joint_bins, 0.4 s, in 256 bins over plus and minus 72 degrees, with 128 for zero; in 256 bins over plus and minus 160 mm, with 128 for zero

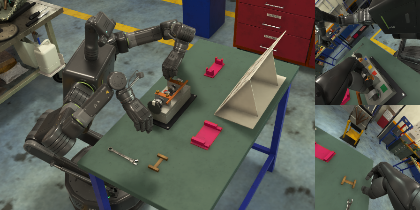R joints 154 73 -101 118 86 -105 68, 424 -369 1051, 0 0 -100, 87 -49 0, 10, tips 15 29 125, 15 65 126, 6 44 74, -10 40 66, -21 39 59. L joints 107 28 -66 91 125 -92 -47, 435 36 991, 0 -1 -100, 49 87 -1, 1, tips 16 -36 124, 16 -58 125, 6 -45 63, -10 -43 56, -22 -42 51. Torso joints 151. Camera 797 -1372 2119, -22 71 -67, 97 23 -7

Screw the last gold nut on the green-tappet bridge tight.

128 128 128 128 128 128 128 27 128 128 128 128 128 128 128 128 128 128 128 128 128 128 128 128 127 128 127 128 127 127 0 129 128 128 129 128 128 128 128 128 128 128 128 128 128 128 128
